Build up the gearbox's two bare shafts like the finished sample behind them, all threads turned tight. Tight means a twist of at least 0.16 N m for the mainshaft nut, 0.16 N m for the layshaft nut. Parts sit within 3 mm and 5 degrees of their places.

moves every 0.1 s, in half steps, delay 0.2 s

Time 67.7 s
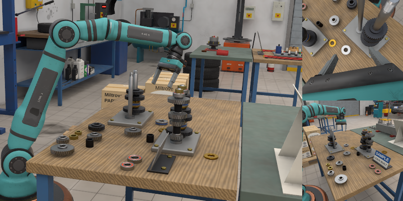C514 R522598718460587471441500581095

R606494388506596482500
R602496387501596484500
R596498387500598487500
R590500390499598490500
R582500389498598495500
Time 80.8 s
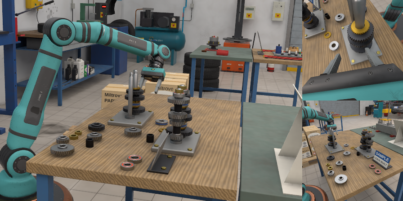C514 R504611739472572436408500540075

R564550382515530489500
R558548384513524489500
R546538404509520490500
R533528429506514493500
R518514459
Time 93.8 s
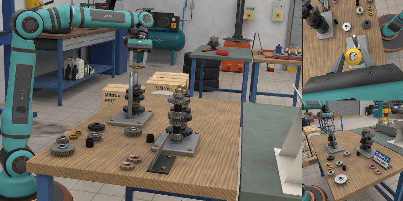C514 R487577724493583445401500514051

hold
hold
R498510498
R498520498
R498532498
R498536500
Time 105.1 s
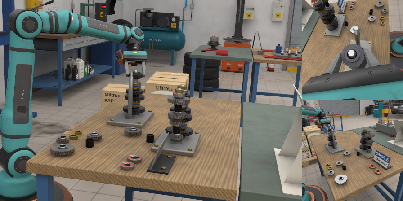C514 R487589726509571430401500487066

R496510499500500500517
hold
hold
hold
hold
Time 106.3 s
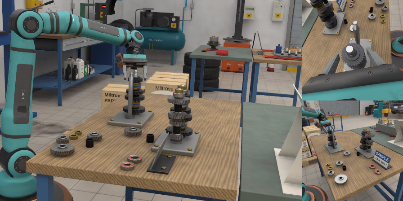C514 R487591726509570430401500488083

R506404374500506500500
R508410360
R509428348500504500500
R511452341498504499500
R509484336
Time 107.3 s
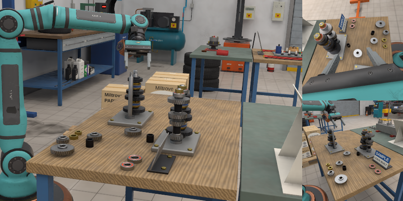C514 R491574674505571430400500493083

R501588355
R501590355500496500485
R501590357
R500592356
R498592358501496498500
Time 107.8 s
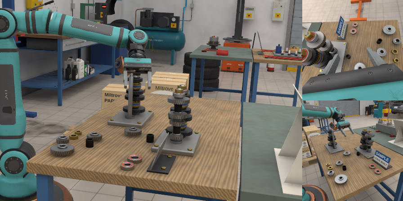C514 R492589648506571430400500491075

R498594358
R498594360
R500594360498498499500
R499594363498496499500
R498588371
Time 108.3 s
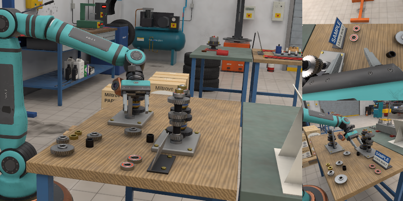C514 R492609617508571430401500489068

R496572396
R499552425500498500500
R498530456
hold
R498506493
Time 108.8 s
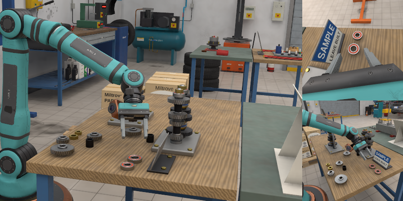C514 R492623596509571430401500488068

hold
hold
hold
hold
hold
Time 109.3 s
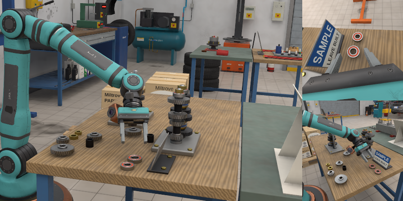C514 R492625594509571430401500487068

hold
R499498504
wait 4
R501514492
R504532480
R504550467
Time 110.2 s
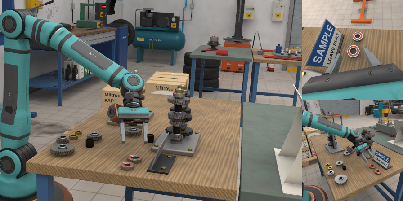C514 R492625594509571430401500487068

R504556461
R502550467
R501540475
R499526487
hold
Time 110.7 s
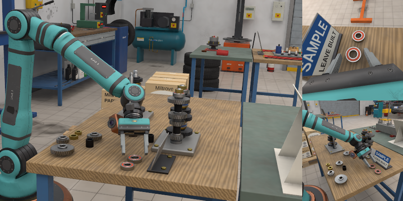C514 R493634588509571430401500487068

hold
hold
hold
R500498500500500500471
hold
hold
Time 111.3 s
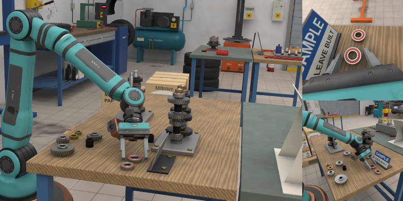C514 R493637587509571430401500487068

hold
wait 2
R499482508
R497462518
R497430546
R497408578
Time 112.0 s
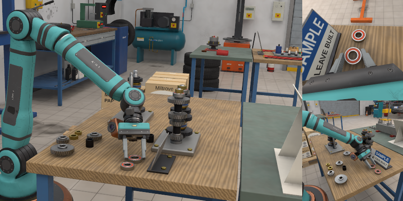C514 R494637587509571430401500487051

R498394611
R497394630
R496398642
R496404649
R497408653
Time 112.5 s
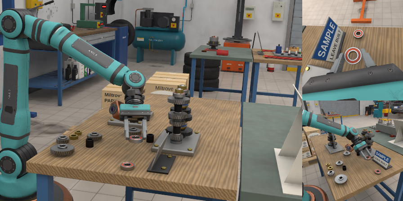C514 R493621602509570430401500487051

R496412655
R496414655
R496414655
R494414654
R493414656
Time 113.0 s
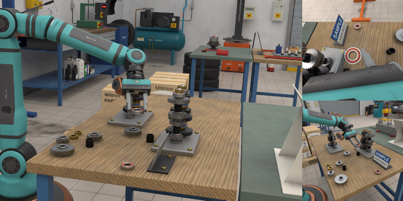C514 R493603631509570430401500487051

R493416656
R495418657
R494418659
R492420658
R490430664
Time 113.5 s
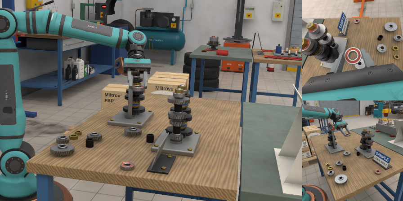C514 R492585664509570430401500487051

R487444665
R485464670
R484482672
R482500671
R482512661
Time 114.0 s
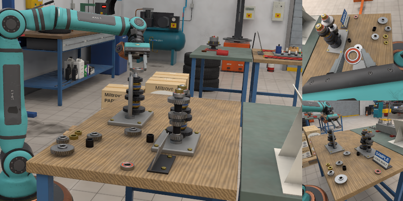C514 R491574693509571430401500487051

R483518631
R486516596
R491512557
hold
hold
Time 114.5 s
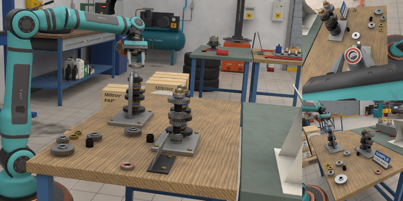C514 R488576722509570430401500487051

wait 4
R496496499
R497496497
hold
hold
hold
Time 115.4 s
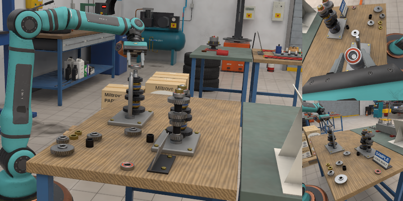C514 R487577726509571430401500487051

R496506499
R496514499
R496524499
R496530499
R496532499
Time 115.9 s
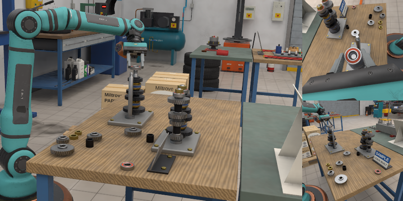C514 R487579726509571430401500487051

R498532499
R498526499
R498522499
R496514499
R496506499500500500517
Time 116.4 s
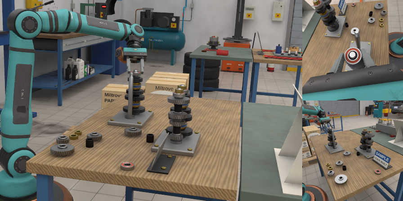C514 R487586726509570430401500487051

R496502499
R498500499
hold
hold
hold
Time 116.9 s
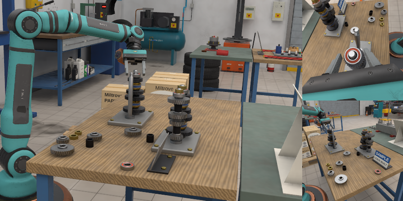C514 R487587726509570430401500487068

R495484507503500499500
R491468513506498500500
R481450505516496502500
R469438486528492505500
R457438446546486508500
R448444413559482510500
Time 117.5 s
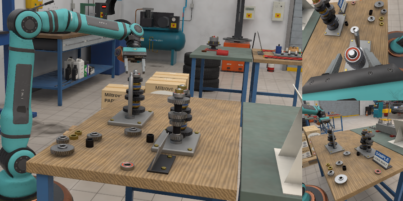C514 R486584727509573432401500487068

R439462388565480512500
R434480378563482513500
R427510377553484513500
R421534380543486510500
R418560384530488507500
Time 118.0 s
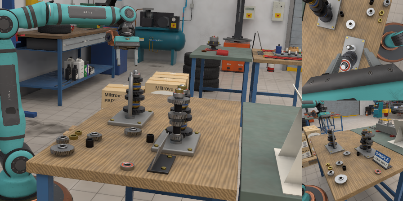C514 R477575711508593463403499476068

R417578387519490505500
R419590390514492503500
R422594389511492504485
R422594389509492505500
R422594389508490504500
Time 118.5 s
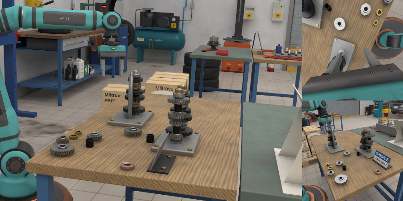C514 R460588686505599486406501467065

R423594389507490504500
R423596390507490505500
R425596389509490505500
R424594387508488506500
R427592391508488505500
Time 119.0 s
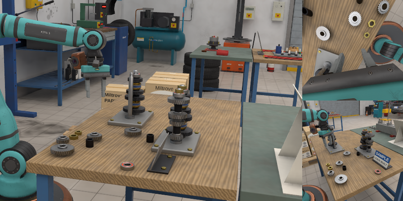C514 R446607665503600494408501461053

R431586397505490505500
R443570415505492505500
R456552435
R472532459501496503500
hold
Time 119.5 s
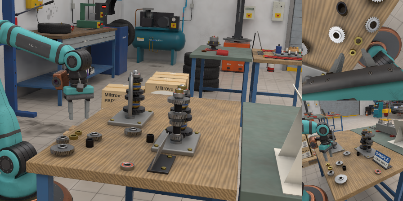C514 R434622646502600500411501455053

hold
hold
hold
hold
hold
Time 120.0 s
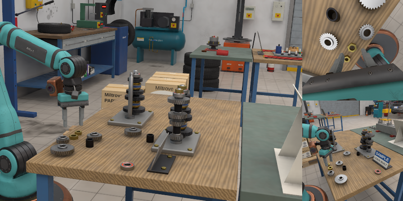C514 R430627641500600500412500453053

hold
R500500500
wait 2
R502514501
R502530501500502500500
R502548501
R499558502
R499554502
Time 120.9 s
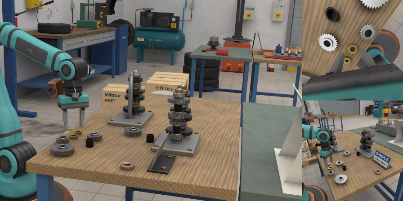C514 R431629641500600500412500453053

R497542501
R498524499
R498512499
R500504500
hold
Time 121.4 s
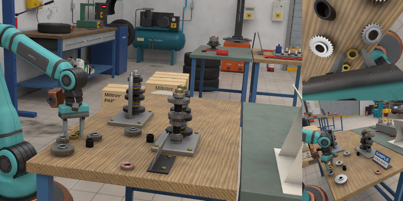C514 R431638641500600500411500454053

hold
R497498501500500500466
hold
R497500501
R500500500
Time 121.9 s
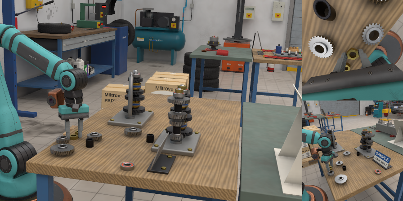C514 R431639641500600500411500454032

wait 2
R501482503500498500500
R503462511500494500500
R516432531500482500500
R529408556500468500500
R545398584500454500500
R556398605500442500500
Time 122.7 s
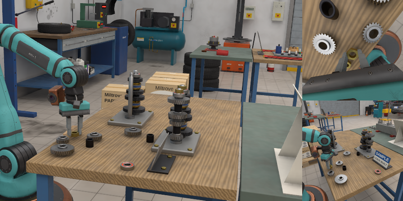C514 R432634643500600500413500451031

R564404620501436498500
R566410627503432500500
R567410628503434500500
R569410629503436500500
R569406628503440500500
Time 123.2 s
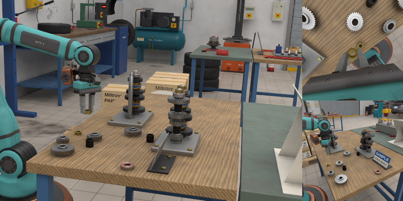C514 R442616662500600499436499423031

R567404626503444501500
R565402624502448499500
R565400623502452499500
R565400623502456499500
R571404623502458500500
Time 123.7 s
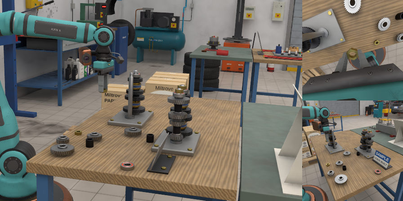C514 R456597686500600499471499404031

R580416624502460500500
R588432625502460500500
R599456620502464500500
R602480610502468500500
R589498588500476500500
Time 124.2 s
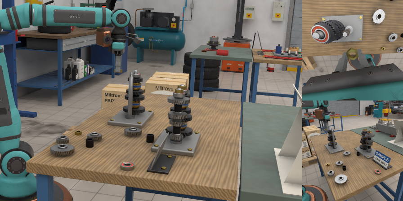C514 R472579713500600499502499400031

R565508562500482500500
R539506535
R517502516
hold
hold
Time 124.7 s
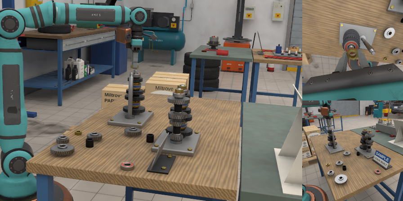C514 R487579727499600499517499401031

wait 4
R496496497
hold
hold
R496504497
R496510497
R496516497
R496520497
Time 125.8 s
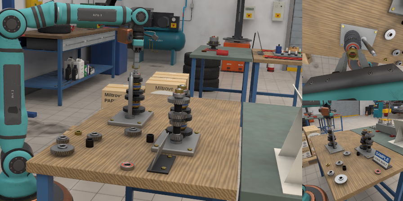C514 R487579727500600499517500401031

R496520497
R498516498
R498510500
hold
hold
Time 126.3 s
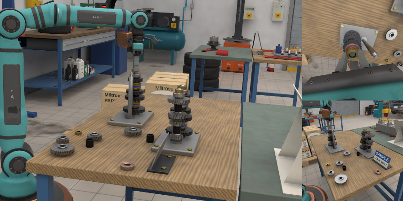C514 R487583727500600499517500401031

R496502499500532500500
R496502499500564500500
R496502499500602498500
R498502500500628498500
R498502500500644498500
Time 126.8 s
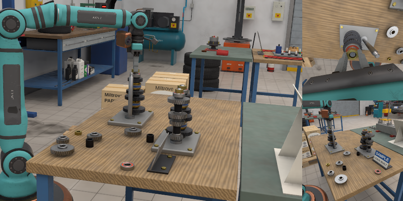C514 R487583727500600500498500400031

R498502501500650500500
R497502499500652500500
R497502500502654499500
R497502500501654498500
R497502501501654498500
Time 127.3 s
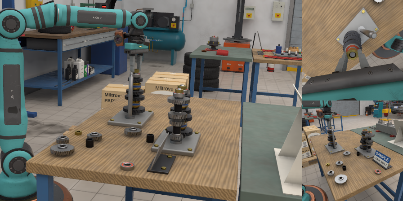C514 R487583727500600500423500436031

R498502499501654498500
R498502500500654498500
R498502500500654498500
R500502500499654498500
R500502500499654498500
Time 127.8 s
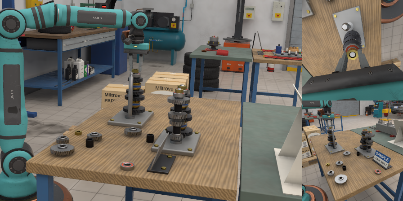C514 R487583727500600500410500543031

R500502500499654499500
R500502500498654499500
R500502500498654499500
R500502498498654500500
R500502498498652500500
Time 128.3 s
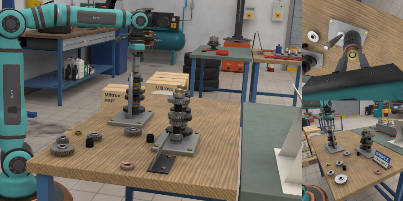C514 R487583727500600500480500598031

R500502498498652500500
R499502498498654501500
R499502498500654500500
R499502499500654500500
R498502499500654500500
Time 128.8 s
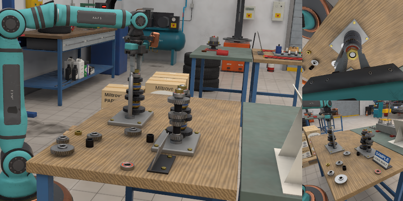C514 R487583727500600500580500559031

R499502497500654500500
R498502498500654500500
R498502498500650500500
R497502499500636500500
R497502499500612500500
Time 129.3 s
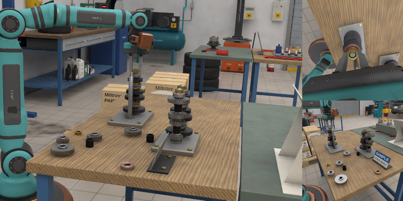C514 R487583727500600500592500461031

R499502498500576500500
hold
hold
hold
hold
